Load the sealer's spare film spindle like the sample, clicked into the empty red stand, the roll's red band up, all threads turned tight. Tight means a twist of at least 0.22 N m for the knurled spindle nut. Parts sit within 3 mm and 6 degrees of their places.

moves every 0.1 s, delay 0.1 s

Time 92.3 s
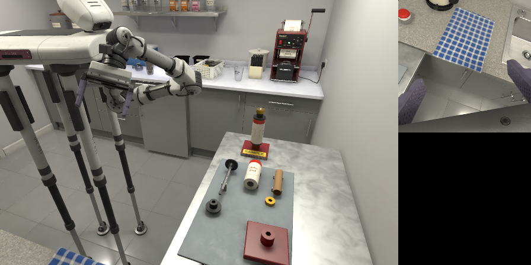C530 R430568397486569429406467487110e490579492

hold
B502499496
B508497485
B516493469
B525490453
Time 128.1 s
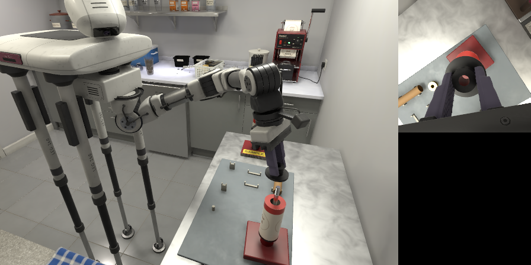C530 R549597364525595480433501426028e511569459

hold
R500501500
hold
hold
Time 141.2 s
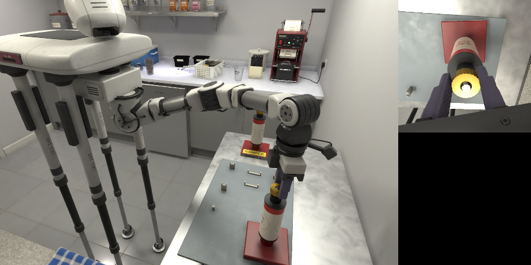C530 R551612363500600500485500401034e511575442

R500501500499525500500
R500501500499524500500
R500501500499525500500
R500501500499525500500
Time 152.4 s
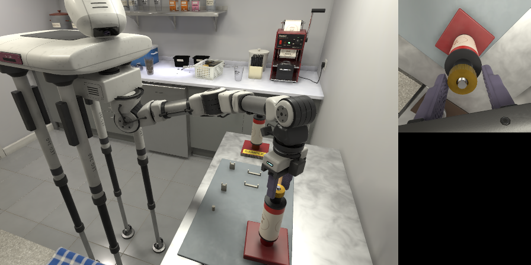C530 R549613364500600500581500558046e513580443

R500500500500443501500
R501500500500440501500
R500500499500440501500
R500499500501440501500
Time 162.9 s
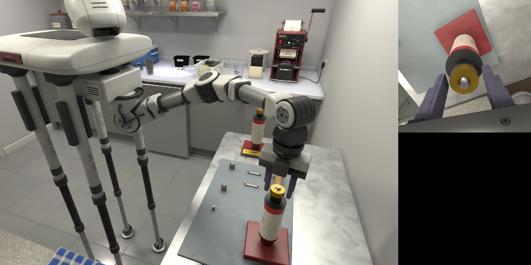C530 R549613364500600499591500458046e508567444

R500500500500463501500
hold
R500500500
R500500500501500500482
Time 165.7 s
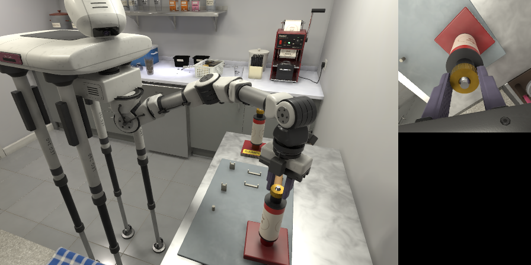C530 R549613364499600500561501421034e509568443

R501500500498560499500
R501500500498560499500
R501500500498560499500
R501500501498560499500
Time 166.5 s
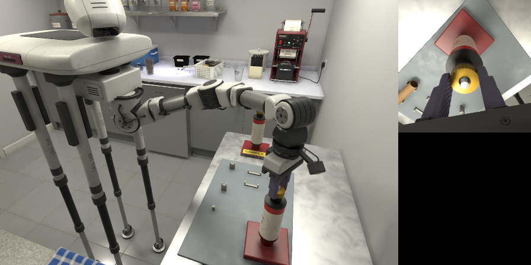C530 R549613364500600500417500445034e511574443

R501500501499559500500
R501500501499560500500
R501500501499560500500
R501500501499560499500
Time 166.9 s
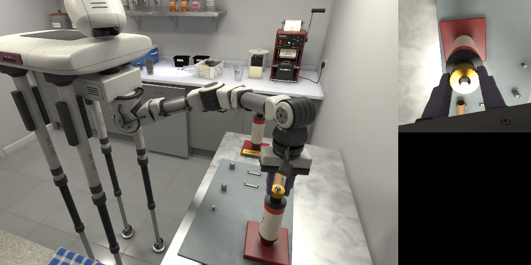C530 R549613364500600500403500524034e512576443

R501500501499560499500
R501500501499560499500
R501501501499560499500
R501501501499560499500
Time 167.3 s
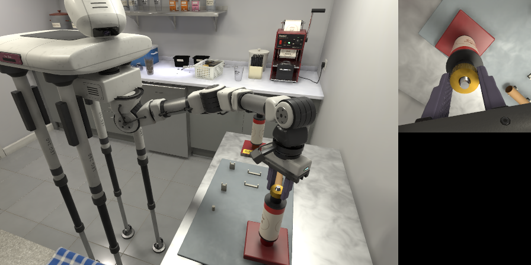C530 R549613364499600500451500587034e512578443

R501501501499560499500
R501501501499560499500
R501501501498560499500
R501501501498560500500
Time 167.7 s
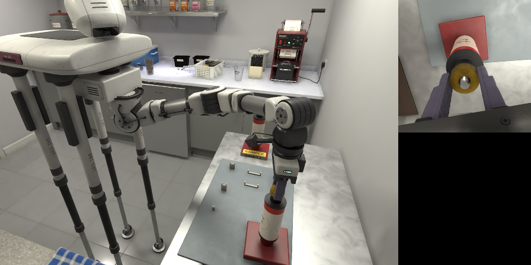C530 R549613364500600500531500595034e512579443

R501501501499556500512
R501500501499537500500
hold
hold
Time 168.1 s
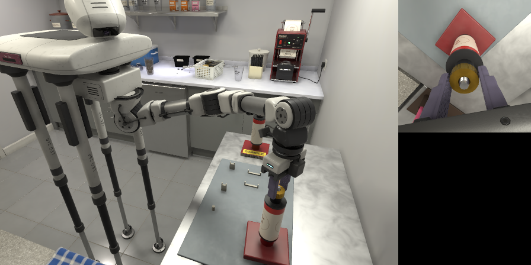C530 R549613364500600500581500558046e513580443

R500501499500496500500
R500501499500477500500
R500500500500456500500
R500499501500443501500
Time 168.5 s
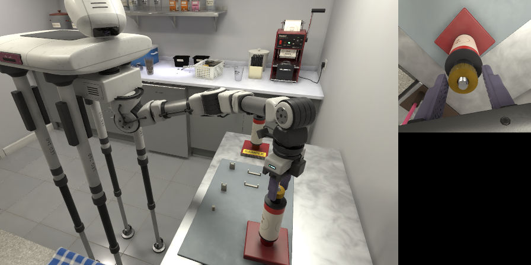C530 R549614364500600499569500573046e513580443

R500499500500441501500
R500500500500440501500
R500500500501440501500
R500500501501440501500
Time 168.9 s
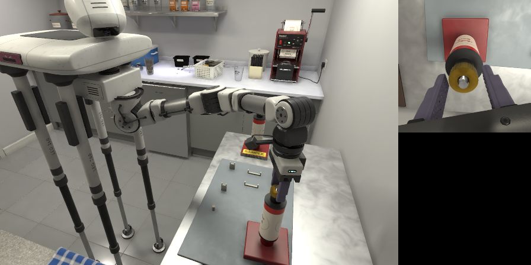C530 R549614364500600499494501600046e513579444

R500500500501440501500
R500500500500440500500
R500500499500440500500
R500500500500441500500
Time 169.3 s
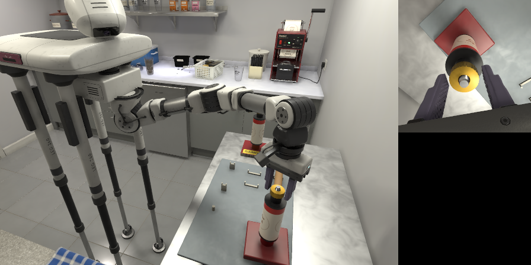C530 R549614364500600499423500564046e512577444

R500500500500440501500
R500500500500440501500
R500500500500440501500
R500500500501440501500
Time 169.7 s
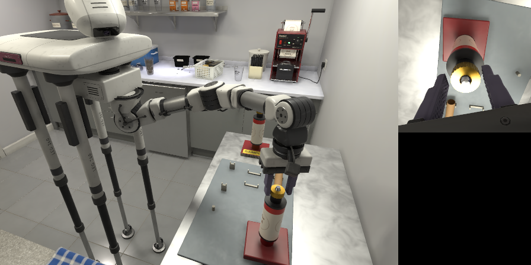C530 R549614364500600499401500487046e512575444

R500500500501440501500
R500499500500441501500
R500500500500441500500
R500500500501440500500
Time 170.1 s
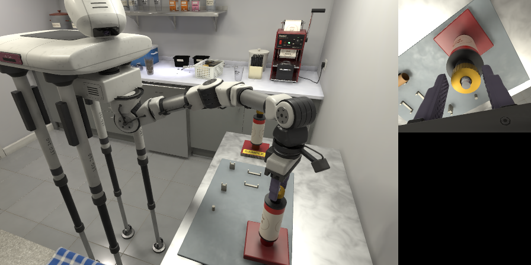C530 R549614364499600499442499419046e511573444

R500500500501440501500
R500500500500440501500
R500500500500440501500
R500499500500440500500
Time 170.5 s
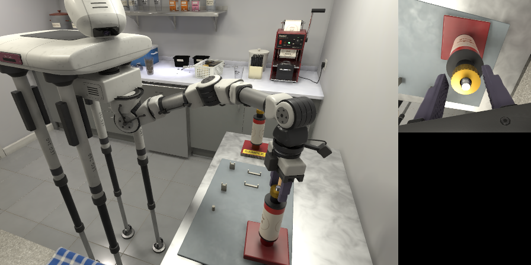C530 R549614364499600499521499402046e510571444

R500499500501440501500
R500500500501440501500
R500500499500440501500
R500500499500441500500
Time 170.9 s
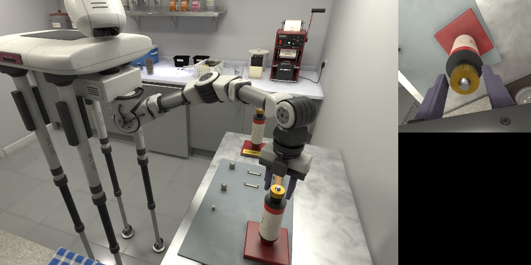C530 R549614364500600499586500449046e508568444

R500500500501444501500
R500500500500463501500
R500500500500484500500
hold
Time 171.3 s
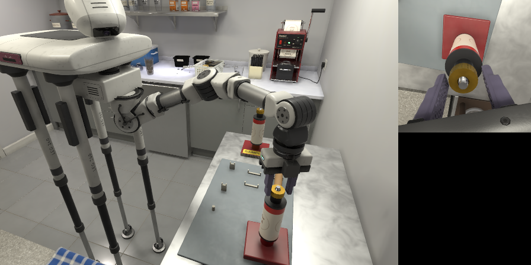C530 R549614364500600499600501509046e507565443

R500500500500500500460
R500500500500501500460
R500500500500501500460
hold
R501500500500500500465
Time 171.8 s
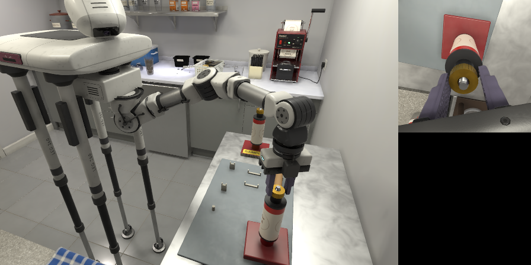C530 R549614364500600499600501509035e507565444

hold
hold
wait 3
R501500500500521500500
R501500500500542499500
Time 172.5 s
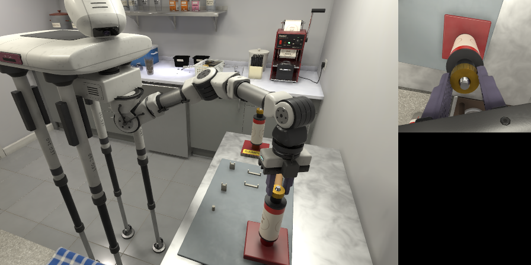C530 R549614364500600499600500508034e507565444

R501500500500555499500
R501500500499556499500
R501500500499556499500
R501500500499556499500
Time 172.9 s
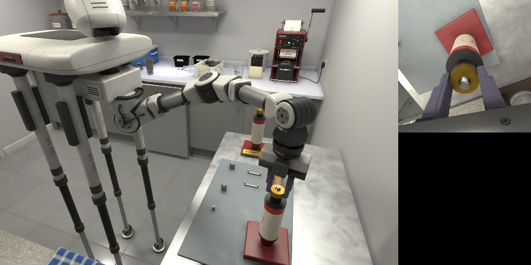C530 R549614364499600500579501439034e508567443

R501500500499556499500
R501500501498556499500
R501500501498556499500
R501500501498556499500
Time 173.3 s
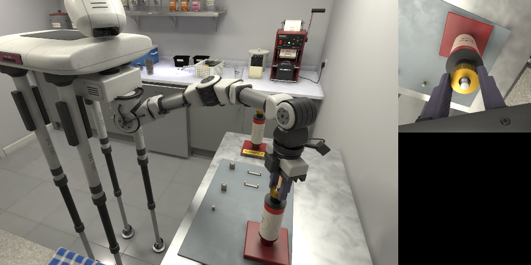C530 R549614364499600500515500401034e509570443

R501500501498556499500
R501500501498556499500
R501500501498556500500
R501500501499556500500
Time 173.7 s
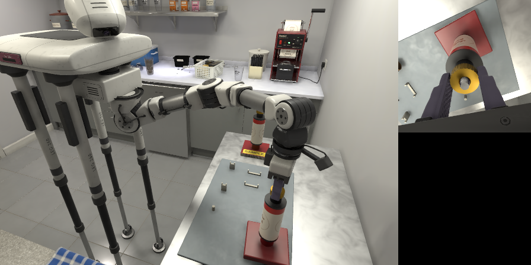C530 R549614364500600500442500419034e510573443

R501500501499556500500
R501500502499556500500
R501500502499556500500
R501500502499556500500
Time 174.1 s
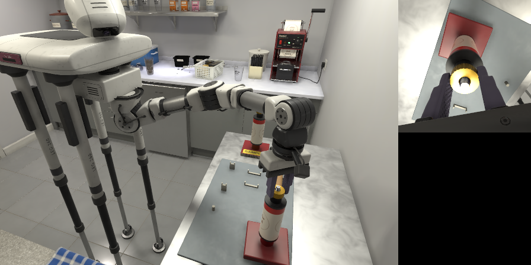C530 R549614364500600500402500482034e511575443

R501500502499556500500
R501500502499556500500
R502500502499556500500
R502500502499556499500
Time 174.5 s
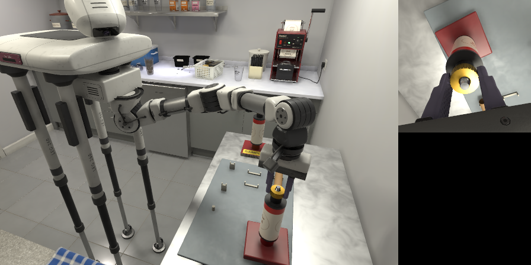C530 R549614364499600500423500564034e512577443

R502500502499556499500
R502500502499553499500
R502500501499540499500
R502500501499525499500
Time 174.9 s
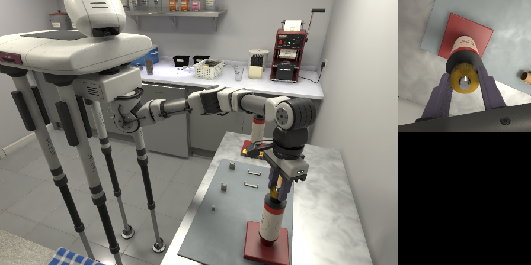C530 R549614364499600500477500597034e512578443

R502500501499517499500
R502500501499515499500
R502500501499514499500
R502500501498514499500
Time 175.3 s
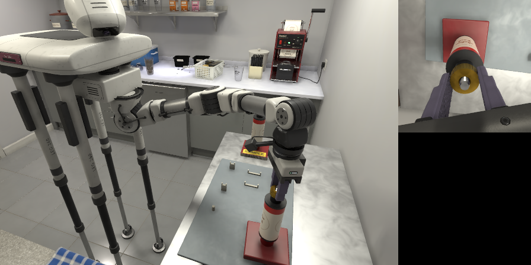C530 R549614364499600501502499600034e512579442

R502500501498514499500
R502500501499514500500
R502500501499511500500
R502500501499508500500
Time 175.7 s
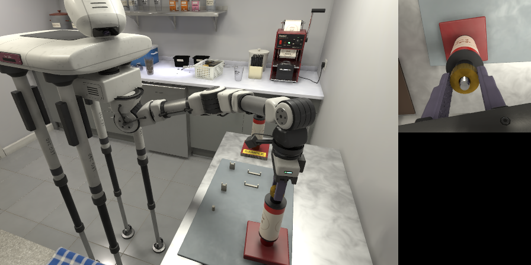C530 R549614364500600500520500598034e512579443

R500500500500499500500
hold
hold
hold
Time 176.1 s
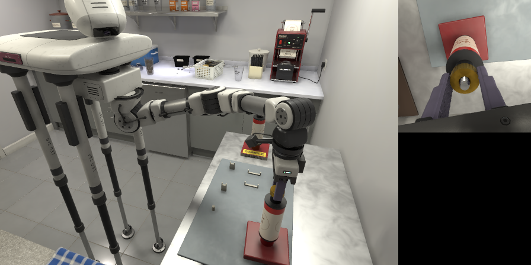C530 R549614364500600500522500598034e512579443

hold
R501500500500498500522
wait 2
R500500500
hold
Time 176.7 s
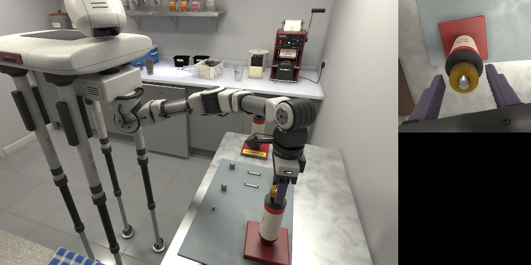C530 R549614364500600500520500598056e512579442

hold
R500499500
R500491500
R499481501
R496471503499500499500
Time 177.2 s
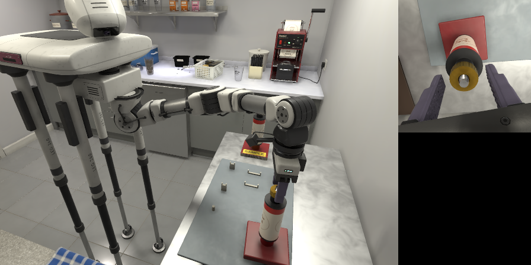C530 R549612364500600500520500598056e512578442

R491468507497500496532
R482473515494500492500
R473481522491500488500
R470488525490500487500
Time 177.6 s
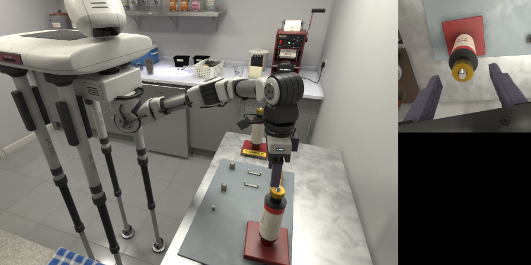C530 R544601368507600495520504598072e512573448

R472492522490500489500
R477495517493500492500
R483497513495500494500
R490498507497500496500
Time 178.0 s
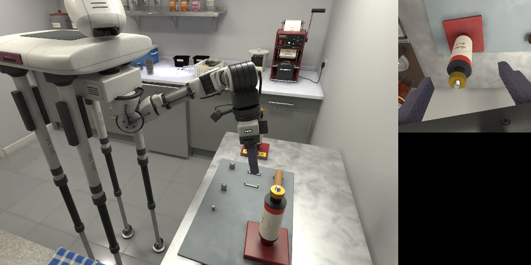C530 R533597377522596482522513597088e511570472

hold
R500500500
hold
hold
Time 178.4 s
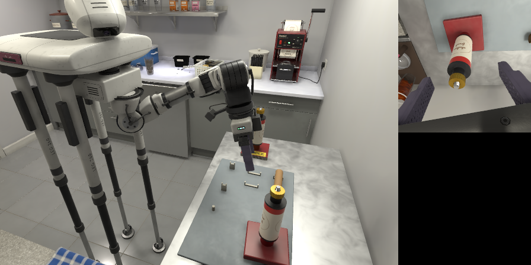C530 R532597377524595481522514597088e511570474

hold
hold
hold
hold
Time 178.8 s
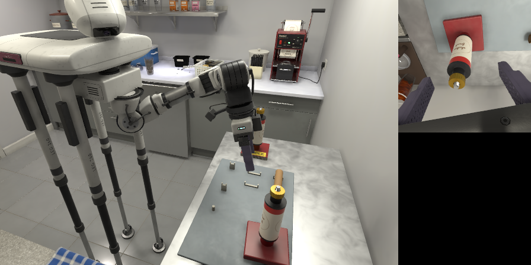C530 R532597377524595481522514597088e511570474

hold
hold
hold
hold
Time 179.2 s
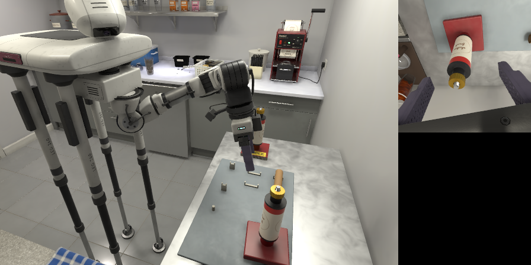C530 R532597377524595481522514597088e511570474

done
